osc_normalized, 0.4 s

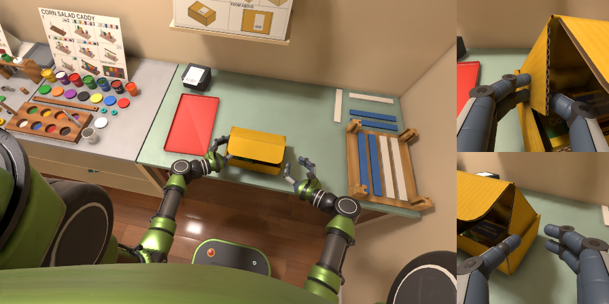R 486 -160 130, 89 36 -28, 42 -89 17, 31, tips 0 -25 145, 12 23 147, -12 23 147. L 543 105 103, 93 -31 -17, -32 -95 0, 0, tips 0 7 142, 12 -10 145, -12 -9 145. Base. Camera 94 13 891, 45 10 -89, 21 -98 0

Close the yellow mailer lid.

[0.106, -0.104, 0.149, -0.349, -0.234, 0.209, 0.33, 0.000, -0.026, 0.000, 0.000, 0.029, 0.000, 0.000, 0.029, 0.001, 0.000, 0.000, 0.000, 0.000, 0.000, 0.000, 1.00, 0.000, 0.000, 0.000, 0.000, 0.000, 0.000, 0.000, 0.000, 0.000, 0.000, 0.000, 0.000]
